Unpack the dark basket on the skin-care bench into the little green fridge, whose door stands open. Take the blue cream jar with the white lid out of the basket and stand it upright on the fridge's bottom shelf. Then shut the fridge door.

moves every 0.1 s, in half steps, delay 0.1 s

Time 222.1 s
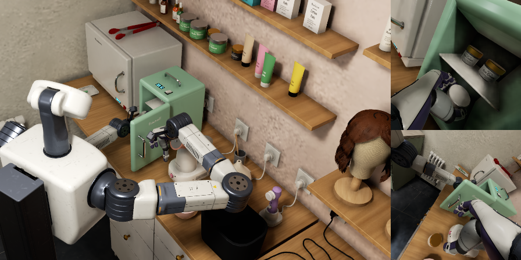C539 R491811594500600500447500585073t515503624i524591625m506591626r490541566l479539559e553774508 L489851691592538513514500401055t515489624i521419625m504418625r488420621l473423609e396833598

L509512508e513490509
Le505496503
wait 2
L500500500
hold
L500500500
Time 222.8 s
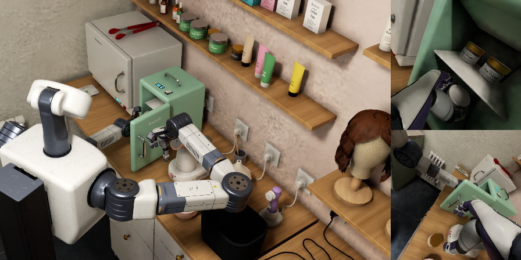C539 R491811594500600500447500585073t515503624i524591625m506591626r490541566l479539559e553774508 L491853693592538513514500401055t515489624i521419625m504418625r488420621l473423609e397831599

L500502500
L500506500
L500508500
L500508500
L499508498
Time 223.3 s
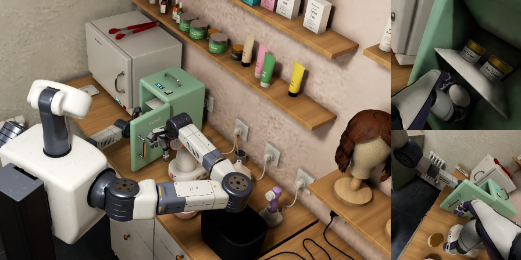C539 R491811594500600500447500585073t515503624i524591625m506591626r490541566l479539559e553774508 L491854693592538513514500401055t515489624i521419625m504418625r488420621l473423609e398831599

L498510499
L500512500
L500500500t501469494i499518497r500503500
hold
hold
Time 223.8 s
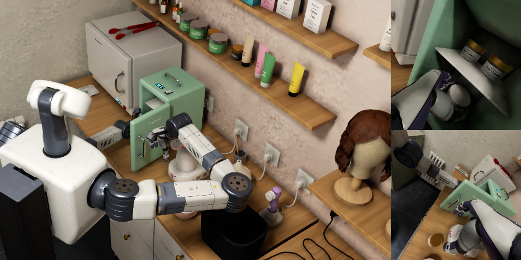C539 R491811593500600500447500585073t515503624i524591625m506591626r490541566l479539559e553774508 L491854692592538513514501401055t516489624i521419625m505418625r488420621l473423609e397831599

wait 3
Lt500484498i499509499m500505499r500502500
Lt501500500i500500501m500501500r500501500
Lt500502500i500498500m500498500r500498500l500498500
Lt500503500i500496500m500496500r500495500l500495500
Lt500510499i500490499m500489500r500489500l500488500
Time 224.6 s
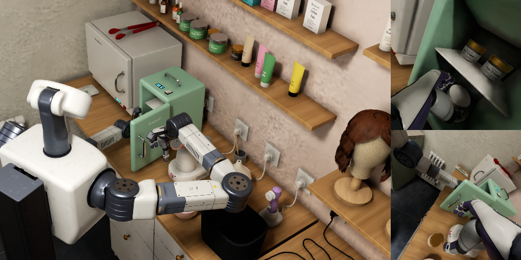C539 R491811594500600500447500585073t515503624i524591625m506591626r490541566l479539559e553774508 L491854692592538513514500401061t516492624i521416626m505416625r488418621l473421609e397831599

Lt499511500i500490500m500489500r500488500l500485498
Lt499506500i500494500m500494500r500492500
hold
Lt500498500
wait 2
Lt500499500
hold
L496498499
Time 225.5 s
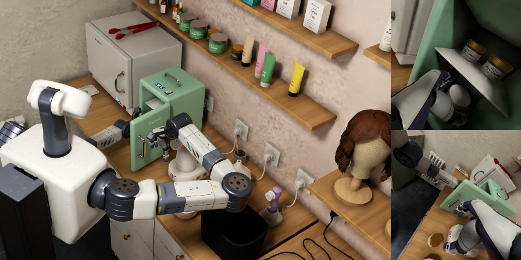C539 R491811594500600500447500585073t515503624i524591625m506591626r490541566l479539559e553774508 L491854692592538513514500401078t515499624i521407625m504407625r488407622l473406607e398831599

L477492494
L456488486500502500500
R498500501 L443486471
L439486455
L438486443499500498500
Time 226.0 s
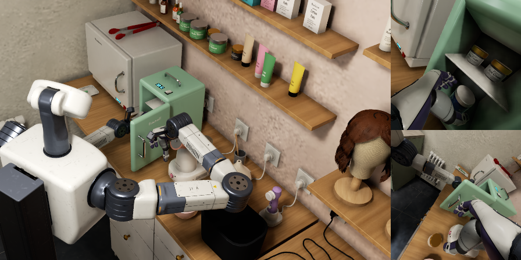C539 R491811594500600500447500585073t515503624i524591625m506591626r490541566l479539559e553774508 L480851687592538512513500401077t515499624i521407625m504407625r488407622l473406607e387838593

L436486439
L433486434
R497500503 L428486433
R482498511506506505500 L419488436e410516449
R466498525514510511500 L411490445500504500500e396504459
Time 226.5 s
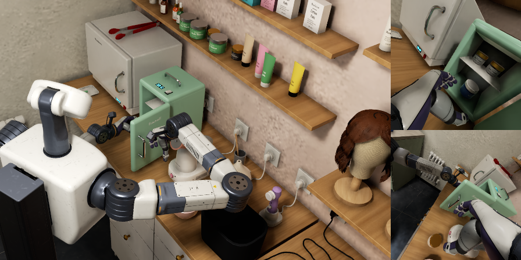C539 R490811595499600501448499586073t515503624i524591625m506591626r490541566l479539559e553774509 L462848672592538513514500401077t515499624i521407625m504407625r488407622l473406607e369846579

R450500542521516515500 L404492457500506500500e388490472
R443506554523518516500 L404492470499506498500e385476484
R453518566523516514500 L409494481499506498500
R467530572517514510500 L417496487500506500500
R472530569510510505500 L433496492500506500500
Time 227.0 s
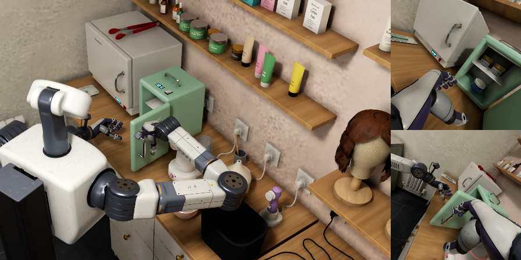C539 R478814610489598519461478590073t515503624i524591625m506591626r490541566l479539559e549782518 L439846664592538509510500400077t515499624i521407625m504407625r488407622l473406607e342840575

R468524561505508503500 L449496496
R457514554502508501500 L470498498
R446506551502510499500
R440500553502512499500
R440500557500512500500e448502571
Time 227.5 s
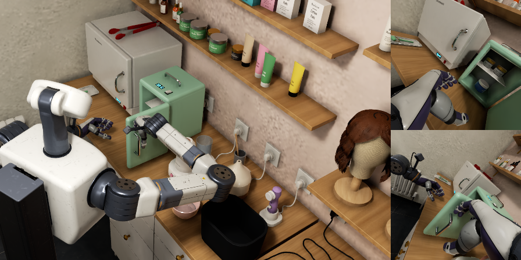C539 R467817624489597522469476592073t515503624i524591625m506591626r490541566l479539559e540787534 L432846664592538507508500400077t515499624i521407625m504407625r488407622l473406607e334835575

R445500562500514500500
R449498567499514498500
R454500572502516499500
R459500574502516499500
R469500578502516499500
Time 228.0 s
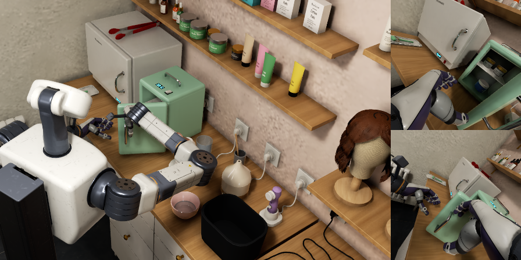C539 R455817642492597523481476595073t515503624i524591625m506591626r490541566l479539559e524787551 L432846664592538507508500400077t515499624i521407625m504407625r488407622l473406607e334835575

R476498582500516500500
R485500584500516500500
R493500583502516499500e437482541
R503500582502516499500e443462540
R512500582502516499500e444450537
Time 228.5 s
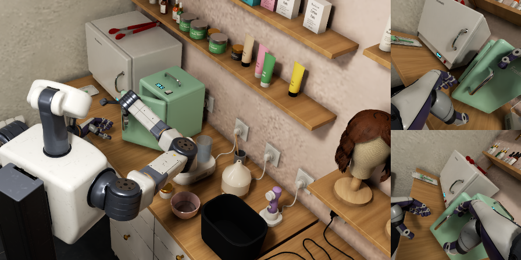C539 R452817663496597523494477597073t515503624i524591625m506591626r490541566l479539559e508783563 L432846664592538507508500400077t515499624i521407625m504407625r488407622l473406607e334836575

R518498576502516499500e446454530
R522498567502514499500e449468523
R520498553502512499500
R515500537502508499500
R508500521
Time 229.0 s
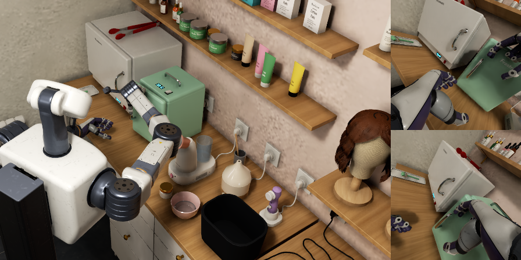C539 R457817678498597524505476597073t515503624i524591625m506591626r490541566l479539559e496776569 L432846664592538507508500400077t515499624i521407625m504407625r488407622l473406607e334835575

R505500509
hold
hold
hold
R472498475500502500500
R443496448
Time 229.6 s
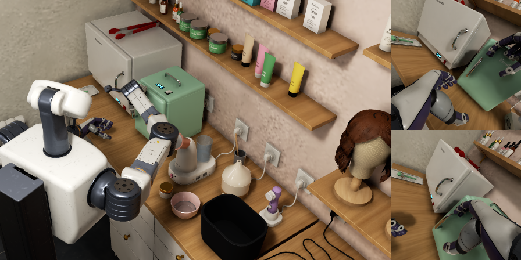C539 R456817678499597524505476597073t515503624i524591625m506591626r490541566l479539559e496776569 L432846664592538507508500400077t515499624i521407625m504407625r488407622l473406607e334835575

R423492431
R423492429e510498497
R427494436498502501500e500492500
R441496447
R463498467
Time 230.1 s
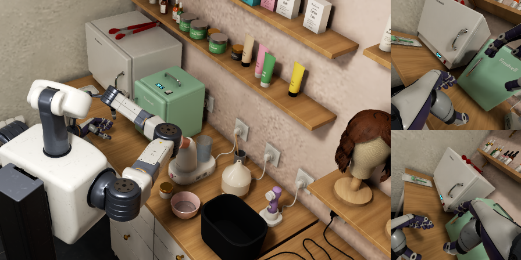C539 R437815662499597525507476597073t515503624i524591625m506591626r490541566l479539559e498776568 L432846664592538507508500400077t515499624i521407625m504407625r488407622l473406607e334836575

hold
hold
hold
hold
hold
hold
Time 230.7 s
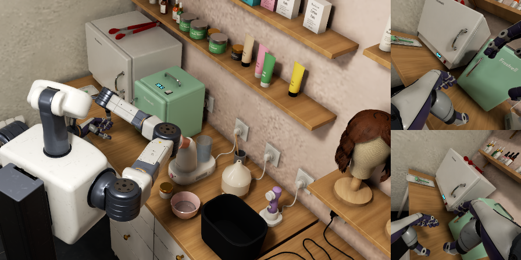C539 R436815660499597524507476597073t515503624i524591625m506591626r490541566l479539559e497776568 L432846664592538507508500400077t515499624i521407625m504407625r488407622l473406607e334836575

hold
hold
hold
hold
hold
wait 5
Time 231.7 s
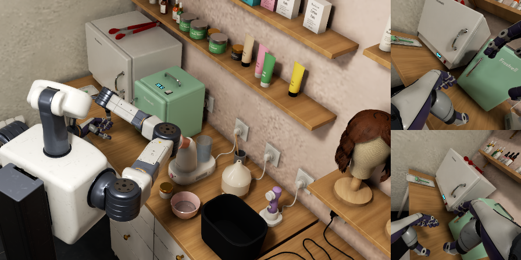C539 R436815660499597524507476597073t515503624i524591625m506591626r490541566l479539559e497776568 L432846664592538507508500400077t515499624i521407625m504407625r488407622l473406607e334836575

done
